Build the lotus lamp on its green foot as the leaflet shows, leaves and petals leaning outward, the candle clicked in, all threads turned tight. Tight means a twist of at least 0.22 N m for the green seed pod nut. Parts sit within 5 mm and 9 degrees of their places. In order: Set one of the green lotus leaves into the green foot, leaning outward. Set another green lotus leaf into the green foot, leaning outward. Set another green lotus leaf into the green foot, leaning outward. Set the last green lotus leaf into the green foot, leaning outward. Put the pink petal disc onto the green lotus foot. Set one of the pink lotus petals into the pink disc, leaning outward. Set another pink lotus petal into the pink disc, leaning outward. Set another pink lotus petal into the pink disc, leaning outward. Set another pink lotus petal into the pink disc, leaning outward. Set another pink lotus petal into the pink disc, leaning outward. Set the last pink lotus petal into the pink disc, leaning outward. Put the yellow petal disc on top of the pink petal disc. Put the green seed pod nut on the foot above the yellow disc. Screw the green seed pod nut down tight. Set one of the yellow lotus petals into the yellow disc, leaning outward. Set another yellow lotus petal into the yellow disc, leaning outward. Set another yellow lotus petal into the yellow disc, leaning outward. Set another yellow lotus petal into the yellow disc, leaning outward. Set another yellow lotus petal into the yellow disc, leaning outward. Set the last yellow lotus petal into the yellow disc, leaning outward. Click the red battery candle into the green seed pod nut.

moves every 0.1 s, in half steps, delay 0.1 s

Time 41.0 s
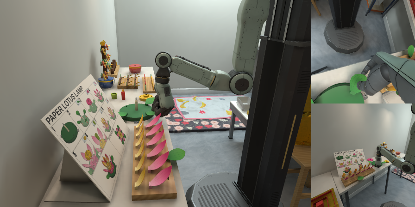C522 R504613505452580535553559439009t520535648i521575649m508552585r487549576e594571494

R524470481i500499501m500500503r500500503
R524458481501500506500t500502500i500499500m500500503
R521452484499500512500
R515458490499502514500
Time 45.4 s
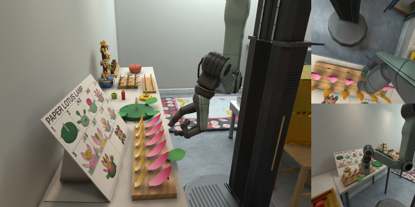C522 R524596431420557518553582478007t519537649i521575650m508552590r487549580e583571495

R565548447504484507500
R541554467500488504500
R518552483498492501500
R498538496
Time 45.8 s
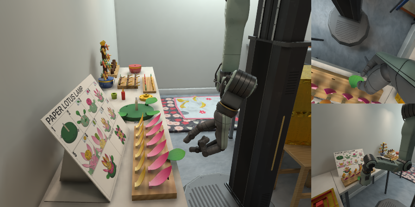C522 R535606421415552511550585485007t519537649i521575650m508552590r487549580e582571495

R489522501
hold
R497502499
hold
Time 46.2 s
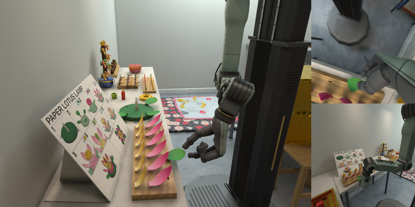C522 R534610420415552510551585485007t519537649i521575650m508552590r487549580e582571496

hold
hold
R488510502501500502500t500502500i500498500
R476518502t500504500i501495500
R476516502t500504500
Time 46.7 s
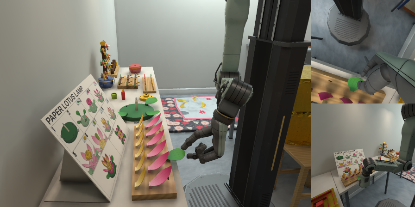C522 R532612421415552511550585486006t520538649i521574650m508552590r487549580e583571496

R482512500t500504500i501495500
R491508500t500504500i500495500
Rt500504500i500495500
Rt500504500i501495500
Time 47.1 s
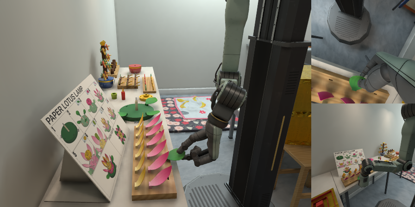C522 R528614421415552511550585486000t520543649i522568650m508552590r487549580e583571496

Rt500504500i501495500
Rt500504500
Rt500501499i500497499
Rt500504498i500494497m500500497r500500498
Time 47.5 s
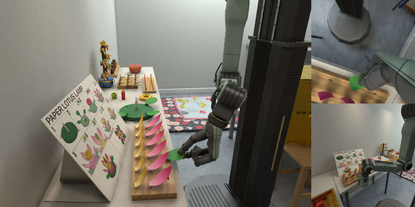C522 R529614421415552510550585486000t520546649i522565651m508552590r487549580e583571496

R498498501t500505498m500499496r500500496
R500494500t501506498i501495498
R502486499i501495499m500500496r500500496
R502476499m500500496r500500497
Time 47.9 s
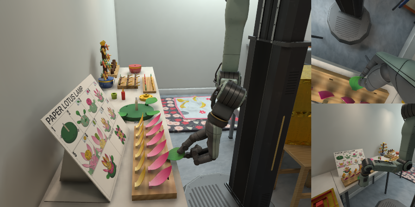C522 R528613421415552510550585486000t519546648i522564650m508551586r487549576e583571496

R503470501t501505499r500500497
R505470502502500499500m500501497r500501497
R510470502
R522466502
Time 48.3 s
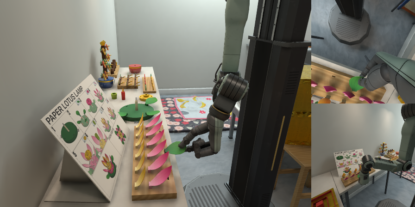C522 R530607421415552510551585486000t519546649i523563650m508552581r487549572e582571495

R530460505498502501500
R531454515492510502500
R525452530486524503500
R509460554479544502500
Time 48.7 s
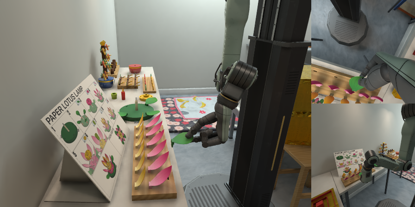C522 R536598423415552513549585480000t519546649i523563650m508553581r487550571e582571496

R489470574474562502500
R467480583477568503500
R453484582481568503500
R446486577485564501500
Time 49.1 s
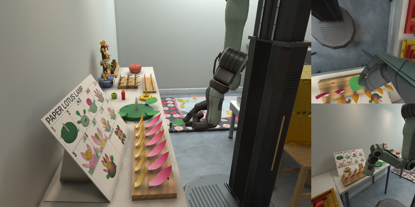C522 R532592441427555539530579446000t519546649i523563650m508553581r487550571e585571504

R443490571488558502500
R442492569491554505500
R443492567492554506500
R442492565491554505500
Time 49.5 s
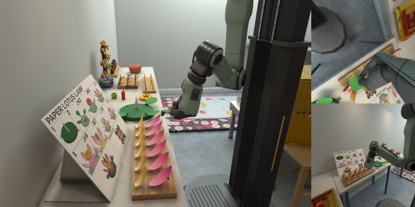C522 R521590458449560562502573431000t519546649i523563650m508553581r487550571e590570504

R438494567493552504500
R436496568494552506500
R435494569493554508500
R434494571493558508500
